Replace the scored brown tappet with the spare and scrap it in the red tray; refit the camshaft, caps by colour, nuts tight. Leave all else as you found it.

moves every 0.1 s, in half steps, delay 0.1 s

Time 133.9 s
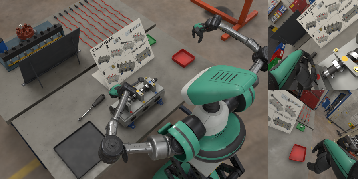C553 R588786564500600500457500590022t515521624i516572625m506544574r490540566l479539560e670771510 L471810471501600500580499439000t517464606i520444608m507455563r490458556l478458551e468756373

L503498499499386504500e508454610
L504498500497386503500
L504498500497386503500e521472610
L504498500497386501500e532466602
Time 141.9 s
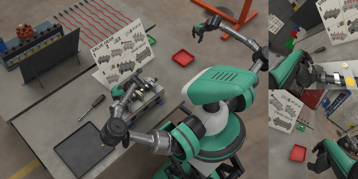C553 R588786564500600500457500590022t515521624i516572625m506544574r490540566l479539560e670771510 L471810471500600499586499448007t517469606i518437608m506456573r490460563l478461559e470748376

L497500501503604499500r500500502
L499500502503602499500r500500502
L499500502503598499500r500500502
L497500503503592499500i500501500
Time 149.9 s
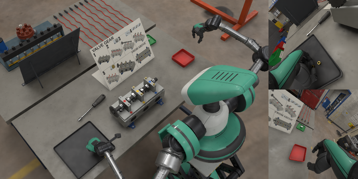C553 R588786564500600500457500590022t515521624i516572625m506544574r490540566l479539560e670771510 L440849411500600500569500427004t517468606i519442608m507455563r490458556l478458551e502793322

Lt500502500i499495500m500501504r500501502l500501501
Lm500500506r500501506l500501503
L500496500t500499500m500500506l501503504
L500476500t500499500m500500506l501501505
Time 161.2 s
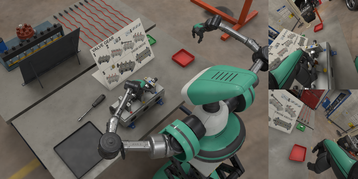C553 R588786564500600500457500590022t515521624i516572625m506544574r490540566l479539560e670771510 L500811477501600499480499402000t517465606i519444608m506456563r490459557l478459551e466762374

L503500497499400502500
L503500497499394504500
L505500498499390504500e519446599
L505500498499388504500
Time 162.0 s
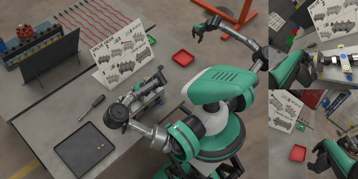C553 R588786564500600500457500590022t515521624i516572625m506544574r490540566l479539560e670771510 L501811476501600500600499491000t517465606i519444608m506456563r490458556l478458551e477743409

L506500500497386503500t501496498i501505497r500499500e588430573
L506498502497386503500t500499500i500501500r500499500e578452561
L505498504499400502500t500501500i500499500r500501500
L503500503500442500500t500502500i500499500r500501500
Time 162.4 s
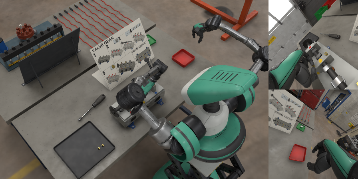C553 R588786564500600500457500591022t515521624i516572625m506544574r490540566l479539560e670771510 L502811476500600500574500568001t517465606i518443608m506456563r490457556l478458551e491734422

L500500500500494500500t500503500i500499500e505496504
L499500497500552500500t500503500i500498499e500484483
L499498497500594500500t500503500i499496500
L499498497500612500500t500501500i499496500m500500501r500500501l500500501
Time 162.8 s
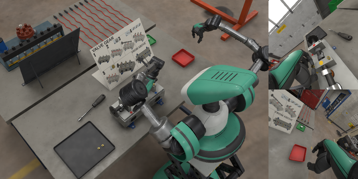C553 R588786564500600500457500590022t515521624i516572625m506544574r490540566l479539560e670771510 L502811476500600500580500560005t517468606i518441608m506456563r491458556l478459551e490732418

L497498501500614500500m500501505r500500503l500501503
L496498500500612500500t500500501m500500506r500501504
L497498501501612498500m500500506r500501507l501502505
L500498500501612498500m500500506e448528395
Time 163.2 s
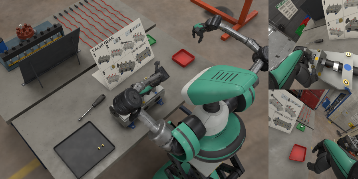C553 R588786564500600500457500590022t515521624i516572625m506544574r490540566l479539560e670771510 L501811476500600499598500480007t517469606i518437608m506456568r491459560l478460554e481733402

L499498502503612499500m500501504r499500504l500500503
L497500501503614499500m500500502l500500502e457554392
L497500501501610498500m500500502r500500502l500500502
L497498501503602499500
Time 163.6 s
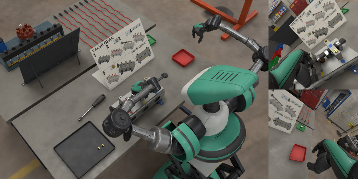C553 R588786564500600500457500590022t515521624i516572625m506544574r490540566l479539560e670771510 L501811477500600499559499419007t517469606i518437608m506457573r490459565l478460558e473740385

L497500501503594497500e485550449
L499500504501588496500
L499500504501586498500l500500501e479564494
L499500504501588498500e474578512
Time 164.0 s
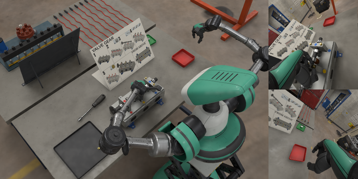C553 R588786564500600500457500590022t515521624i516572625m506544574r490540566l479539560e670771510 L501811477499600499492499400007t517469606i518437608m506457574r490459566l479461559e469750374

Re501500498 L497502501501596496500e479572533
L500500500500604496500
L502500501499608497500
L506500502499612497500t500497500i500503500
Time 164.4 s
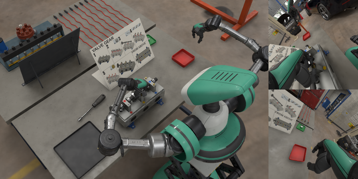C553 R588786564500600500457500590022t515521624i516572625m506544574r490540566l479539560e670771510 L500811477499600500429499430007t517469606i518437608m506457574r490459566l478461560e465764380

L506500502499614497500t501495500i501506500e508510599
L504500500499614497500
L505500498498614499500t500499500i501506500e524502601
L505500498498606499500t500502499i500501499
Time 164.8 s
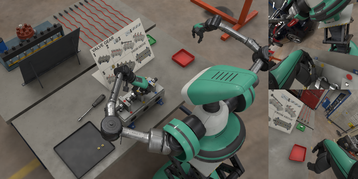C553 R588786564500600500457500591022t515521624i516572625m506544574r490540566l479539560e670771510 L501811477500600501400499505001t518465607i518442608m506457574r490459566l478461560e466767400

L503500499496566499500t500499498i500503498m500500499r500500499l501500499
L500500500496524500500t500495497i501505497m500500497r500500497l501500497
Lt500493497i501507496
Lm500500497r500500497l501500497
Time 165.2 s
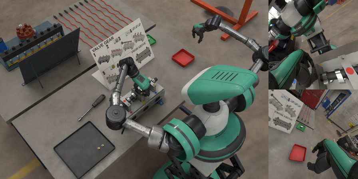C553 R588786565500600500457500590022t515521624i516572625m506544574r490540566l479539560e670771510 L502811477501600500415501553001t518466606i519444608m506457573r490459565l479461559e470768412

L500498500500492500500t501493497i502508496m500500497r500500497l500500498
L500498500500454500500m500500497l500500498e486494463
L498500499499412502500m500500497r500500497l500500498
L496500499500392500500m500500497l500499498e475492407
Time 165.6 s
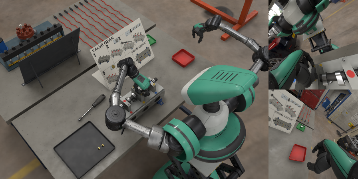C553 R588786565500600500457500590022t515521624i516572625m506544574r490540566l479539560e670771510 L502811477500600500405500532000t518465606i520444608m507457569r491460561l479461555e468767405

L496498499500386500500m500500497r499500497l500499498
L496498499500386500500
L496498499500386500500m500500497r500499498l500499498e495490404
L497498497502390501500
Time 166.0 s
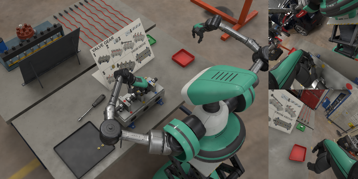C553 R588786564500600500457500590022t515521624i516572625m506544574r490540566l479539560e670771510 L501811477499600499412499452000t518465606i520444608m507457565r490460558l478460553e465765385

L499498497502394501500e509476431
L499498497503402499500m500499499r500499499l500499499
L501498496502406501500
L501498496500408500500
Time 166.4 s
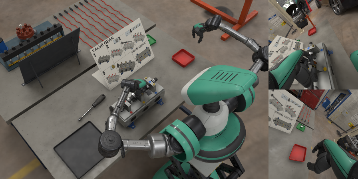C553 R588786564500600500457500590022t515521624i516572625m506544574r490540566l479539560e670771510 L500811477500600500469500405000t518465606i520444608m507456563r490458557l478458551e466760374

L503498497500408500500m500499500r499499499e509462516
L503498497499406502500
L503498497499398502500
L505498498499390502500
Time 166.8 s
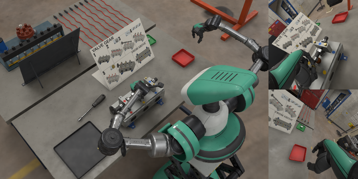C553 R588786564500600500457500590022t515521624i516572625m506544574r490540566l479539560e670771510 L500811477501600500537499407000t517465606i520444608m507455563r490457556l478458551e468753381

L505498498499386504500e527446610
L505498498497386503500
L506498500497386503500e542466616
L506500500497386501500e552468607
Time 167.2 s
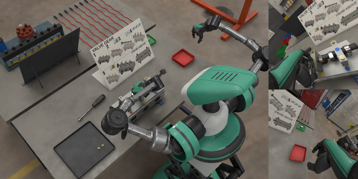C553 R588786564500600500457500590022t515521624i516572625m506544574r490540566l479539560e670771510 L501811476501600500594499465000t517465606i520444608m507455563r490457556l478458551e474744403

L506500500499386502500e567450589
L506500500497386503500t502495498i500507496e576444576
L506498500497386503500t501498499i500503499e574454564
L506498502499392502500t499500500i500499500e553480552
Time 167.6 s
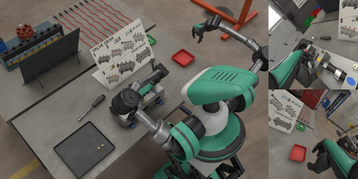C553 R588786564500600500457500591022t515521624i516572625m506544574r490540566l479539560e670771510 L501811476500600500589500546000t518465606i519444608m507455563r490457556l478458551e489734419

L503498503500428500500t499501500
L502500501498476499500t500503501i501498500
L499500497498538499500t500503500i500498499
L499498497500586500500t500505501i500496500e490482464
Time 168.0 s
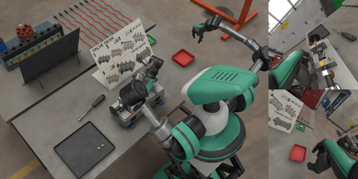C553 R588786564500600500457500590022t515521624i516572625m506544574r490540566l479539560e670771510 L502811476500600500565500576003t517467606i520442608m507455563r490457556l478458551e491734421

L499498497500608500500t500502500i499495500m500501502r500501502l500501501
L498498499500612500500i499497500m500501506r500501504l500502504
L497498501501612498500l501502506
L497498501501612498500i499500500m500500506r500501506l501501504
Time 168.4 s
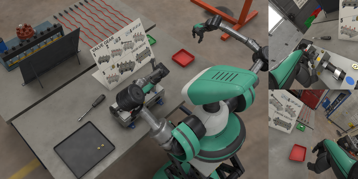C553 R588786564500600500457500590022t515521624i516572625m506544574r490540566l479539560e670771510 L501811476500600499599500517008t517469606i519437608m507456565r490458558l478459552e487731412

L497498501503612499500m500500505
L497498501503612499500m500501505r500501505l500500502e451538392
L498500499501612498500r500500502
L500500500501612498500r500500502l500500502e464558401
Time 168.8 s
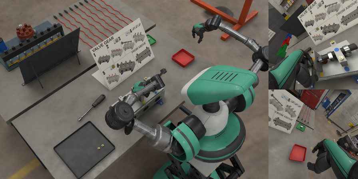C553 R588786564500600500457500590022t515521624i516572625m506544574r490540566l479539560e670771510 L501810476500600499572499431007t517469606i518437608m507457573r490460565l478460557e474740387

L497502501503604499500
L497500503503596497500
L499500504501590496500
L499498504501586496500l501501501e483556489
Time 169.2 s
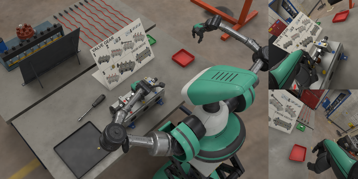C553 R588786564500600500457500590022t515521624i516572625m506544574r490540566l479539560e670771510 L501810477499600499504499400007t517469606i518437608m507457574r490460566l478460559e469751374

L499500504501586496500e479566505
L497502501501592498500e477572528
L500502500499602497500
L502502501500608496500
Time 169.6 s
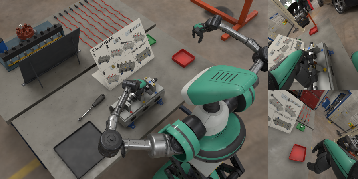C553 R588786564500600500457500590022t515521624i516572625m506544574r490540566l479539560e670771510 L500811477498600500441499419007t517469606i518437608m507457574r490460566l479461560e465764379

L503500503500612496500t501499500i500502499
L506500502499612497500t500495500i500505500e506508598
L506500500499614497500i500505500
L505500498498614499500i500505500
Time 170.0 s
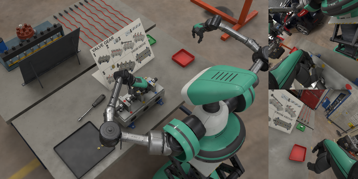C553 R588786564500600500457500590022t515521624i516572625m506544574r490540566l479539560e670771510 L501811477499600501401500488003t517467606i518440608m507457574r490460566l479461560e466767398

L505500498498612499500t500503500i501505500e528500596
L504498500498580499500i501505500
L502498501497534501500t500500499i500501499
L499500497497508501500t501495498i501504497m500499498r500500498l500500498
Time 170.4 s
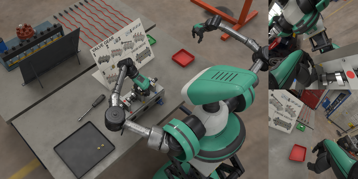C553 R588786565500600500457500591022t515521624i516572625m506544574r490540566l479539560e670771510 L502811477501600501414500550002t517468606i519444609m507457574r490460566l479461560e470767411

Lt501493497i501505496m500500497r500500497l501500497
L498500499498498499500t500498499i500502498m500500497r500500497
L500500500499466502500t500497499i500504498m500500497r500500497l501499497
L497500501499422502500m500500497r500500497e478500438
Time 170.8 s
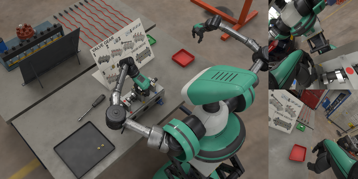C553 R588786564500600500457500591022t515521624i516572625m506544574r490540566l479539560e670771510 L502811477500600500414500551000t517465605i519444607m507457571r490460563l479461557e470767411

L496498499500394500500t501496499i501505498m500500497r500500497l500500498
L496498499501388498500i501505497m500500497r500500497l500500498e478496400
L496498499501386498500t501495498i501506497m500500497l500500498
L496498499500386500500t501494497i501507496m500500497r500499497l500499498e494484402
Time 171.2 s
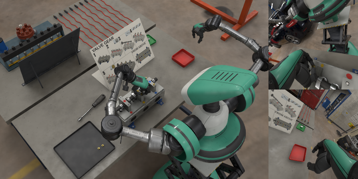C553 R588786564500600500457500590022t515521624i516572625m506544574r490540566l479539560e670771510 L501811477500600499401499488000t517465606i519444608m507456568r490460560l479460554e466767396

L496498499502390501500m500500497l500499498
L499498497502394501500t502494497m500499498
L499496497502398501500m500499498r500499499l500499499e508478443
L501496498502404501500
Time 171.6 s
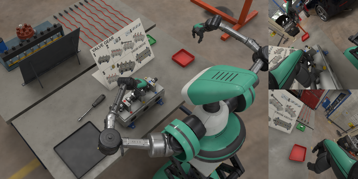C553 R588786564500600500457500590022t515521624i516572625m506544574r490540566l479539560e670771510 L500811477500600499441499419000t517465605i519445607m507456564r490459557l478459552e465764378

L501496498502408501500
L501496496500408500500r499499499e508466507
L503496497499406502500
L503496497499400502500
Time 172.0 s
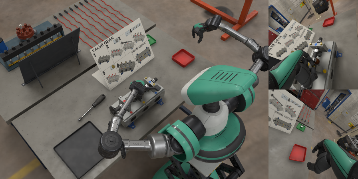C553 R588786564500600500457500590022t515521624i516572625m506544574r490540566l479539560e670771510 L500811477501600499515499401000t517465605i519444608m507455563r490458556l478458551e467756377

L505496498499394502500e514450582
L505496498499388504500
L504496500498386506500e534446615
L504498500499386504500
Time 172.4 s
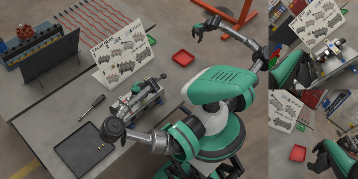C553 R588786564500600500457500590022t515521624i516572625m506544574r490540566l479539560e670771510 L500811476502600500581498441000t517465605i519444608m507455563r489458556l478458551e471746396

L506498500499386504500e547472609
L506498500497388503500e563454594
L506498500497388503500r500499500e579436579
L506496500499386504500t501497499i501503499e582442567
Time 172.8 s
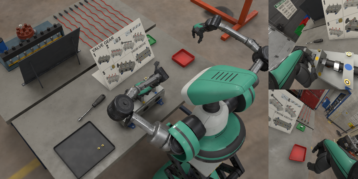C553 R588786564500600500457500590022t515521624i516572625m506544574r490540566l479539560e670771510 L501811476501600500599499510000t517464605i519445607m507455563r489458556l478458551e479740411

L506496502499386502500t500500501i500500501r500501500e558474556
L503496503499414502500t500501500i500499500r500501500
L501498503498460499500t500502500i500499499
L500500500498520499500t500503500i500499499
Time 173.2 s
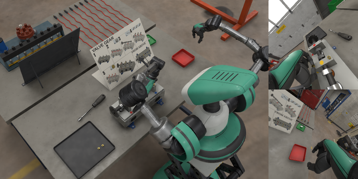C553 R588786564500600500457500591022t515521624i516572625m506544574r490540566l479539560e670771510 L502810476500600500565500576001t517465606i519443609m507455563r490458556l478458551e491734422

L499498497500574500500t500504500i500498499e493484472
L499498497500604500500i499497500
L499498497500612500500t500501500
L498498499501612498500i499497500m500501503r500501502l500501501
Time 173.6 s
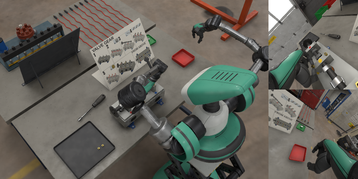C553 R588786564500600500457500591022t515521624i516572625m506544574r490540566l479539560e670771510 L502811476500600499594500533007t517469605i518440608m507455563r490458556l478458551e487732413

L497498501501612498500i500498500m500501506r500502503l501503503
L496500500500612500500m500500507r500501506l501502505
L497500501503612499500t500500501m500500506r500500504e452534394
L497500501503612499500m499500505r500500503
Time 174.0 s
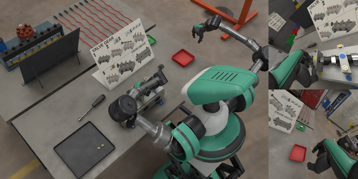C553 R588786564500600500457500590022t515521624i516572625m506544574r490540566l479539560e670771510 L501810476500600499588499452007t517469606i518437608m507456569r490460561l479461555e477736394

L499498502501612498500m499500504r500500502l500500502e460556395
L497500501501606498500r500500502
L497500501503598497500m500500501r500500502l500500502
L497500501503592497500r500500502e488546459
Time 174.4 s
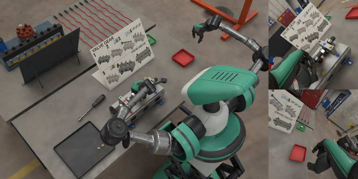C553 R588786564500600500457500590022t515521624i516572625m506544574r490540566l479539560e670771510 L501810476499600499526499404007t517469607i518437608m506456574r490460564l478461558e470748376

L499500504501588496500r500500502l501500502e485548482
L499500504501586498500e480564503
L499502502501590498500e476576523
L499502502500598496500
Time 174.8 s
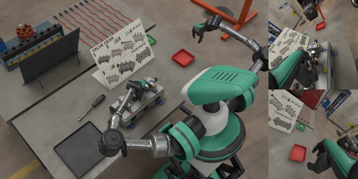C553 R588786564500600500457500590022t515521624i516572625m506544574r490540566l479539560e670771510 L501810477498600500462499408007t517469607i518437608m506457574r490460566l479461560e466761376

L502502501500606496500
L504500501499610497500
L504500501499612497500t500495500i500505500
L504500501499614497500e511510602
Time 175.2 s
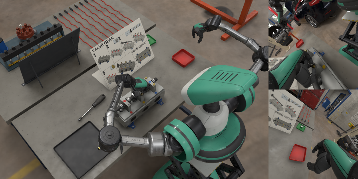C553 R588786564500600500457500590022t515521624i516572625m506544574r490540566l479539560e670771510 L501811477499600500408499462007t517469607i518437608m506457574r490460566l479461560e465767392

L504500500499614497500i500505500
L505498498498614499500t501502500i501505500e528498602
L505498498498592499500i501505500
L503498499497548501500t500501499i500501499
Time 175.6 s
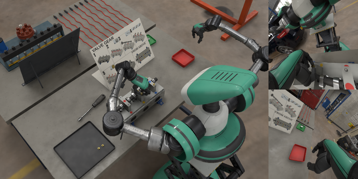C553 R588786564500600500457500590022t515521624i516572625m506544574r490540566l479539560e670771510 L502811477501600501409500542001t518466607i519443609m506457574r490460566l479461560e470767411

Lt500497498i500503497m500500499r500500498l500500499
Lt500493497i501505496m500500497r500500497l500500497
Lt500493496i501506496l501500497
L500500500500480500500t501493497i502507497m500500497r500500497
